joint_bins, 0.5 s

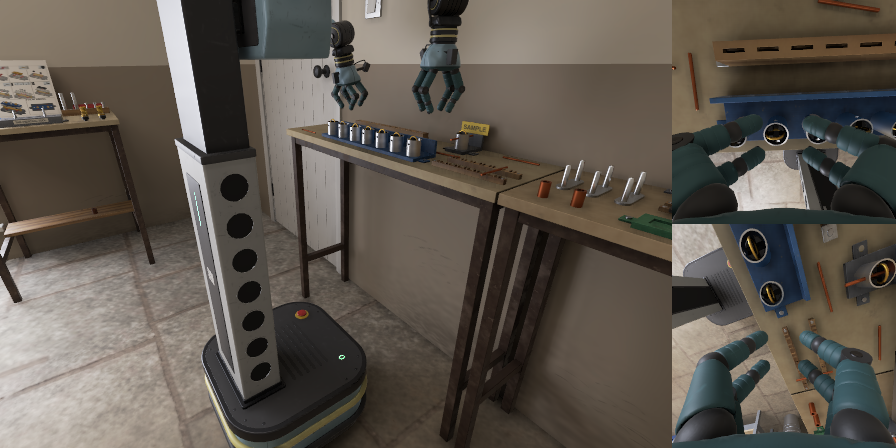R joints 116 50 -125 125 -84 68 -92, 384 -173 961, 0 1 -100, 94 -33 -1, 32, tips 19 -24 131, 19 24 131, -19 24 131, -19 -24 131. L joints 96 59 -114 127 -110 69 -20, 409 193 918, 20 -2 -98, -6 -100 0, 35, tips 19 24 110, 19 -27 112, -19 -27 111, -19 27 112. Torso joints 733. Base. Camera -314 -755 1063, 51 74 -43, 82 -57 -1

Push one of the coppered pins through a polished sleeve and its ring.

128 128 128 128 128 128 128 73 128 128 128 128 128 128 128 128 128 128 128 128 130 157 131 91 164 134 44 35 128 124 128 128 134 128 128 135 128 128 122 128 128 128 128 128
